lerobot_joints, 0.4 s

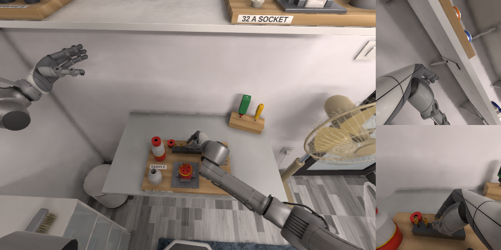R joints 22 15 -56 86 -3 -40 92, 602 61 95, 7 62 -78, 99 -11 0, 0, tips 17 41 134, 17 61 135, 7 47 74, -11 44 65. L joints -57 128 16 121 104 60 86, 584 396 541, 43 -90 10, -90 -43 -3, 104, tips 9 10 133, 25 -112 135, 7 -113 135, -11 -113 131. Torso joints 919. Camera 131 11 818, 64 7 -77, 11 -99 0
{"right_j1.pos": 22.0, "right_j2.pos": 15.4, "right_j3.pos": -55.5, "right_j4.pos": 85.8, "right_j5.pos": -2.9, "right_j6.pos": -40.0, "right_j7.pos": 91.9, "right_grip.pos": 0, "right_thumb_x.pos": 16.9, "right_thumb_y.pos": 40.8, "right_thumb_z.pos": 133.9, "right_index_x.pos": 17.2, "right_index_y.pos": 61.5, "right_index_z.pos": 135.3, "right_middle_x.pos": 6.8, "right_middle_y.pos": 47.4, "right_middle_z.pos": 73.7, "right_ring_x.pos": -11.1, "right_ring_y.pos": 44.2, "right_ring_z.pos": 64.6, "left_j1.pos": -57.4, "left_j2.pos": 128.0, "left_j3.pos": 15.9, "left_j4.pos": 121.1, "left_j5.pos": 104.2, "left_j6.pos": 60.5, "left_j7.pos": 86.2, "left_grip.pos": 100, "left_thumb_x.pos": 8.8, "left_thumb_y.pos": 9.9, "left_thumb_z.pos": 133.1, "left_index_x.pos": 24.9, "left_index_y.pos": -112.5, "left_index_z.pos": 134.8, "left_middle_x.pos": 6.5, "left_middle_y.pos": -112.5, "left_middle_z.pos": 135.3, "left_ring_x.pos": -11.4, "left_ring_y.pos": -113.2, "left_ring_z.pos": 131.3, "t1.pos": 918.6}

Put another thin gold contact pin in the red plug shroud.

{"right_j1.pos": 23.0, "right_j2.pos": 16.8, "right_j3.pos": -55.4, "right_j4.pos": 91.1, "right_j5.pos": -1.1, "right_j6.pos": -44.9, "right_j7.pos": 91.7, "right_grip.pos": 0, "right_thumb_x.pos": 18.0, "right_thumb_y.pos": 54.2, "right_thumb_z.pos": 129.9, "right_index_x.pos": 19.5, "right_index_y.pos": 47.6, "right_index_z.pos": 130.3, "right_middle_x.pos": 6.9, "right_middle_y.pos": 47.5, "right_middle_z.pos": 68.9, "right_ring_x.pos": -11.1, "right_ring_y.pos": 45.7, "right_ring_z.pos": 60.6, "left_j1.pos": -57.5, "left_j2.pos": 128.0, "left_j3.pos": 15.9, "left_j4.pos": 121.1, "left_j5.pos": 104.2, "left_j6.pos": 60.5, "left_j7.pos": 86.2, "left_grip.pos": 100, "left_thumb_x.pos": 8.8, "left_thumb_y.pos": 9.9, "left_thumb_z.pos": 133.1, "left_index_x.pos": 24.9, "left_index_y.pos": -112.5, "left_index_z.pos": 134.8, "left_middle_x.pos": 6.5, "left_middle_y.pos": -112.5, "left_middle_z.pos": 135.3, "left_ring_x.pos": -11.4, "left_ring_y.pos": -113.2, "left_ring_z.pos": 131.3, "t1.pos": 919.0}
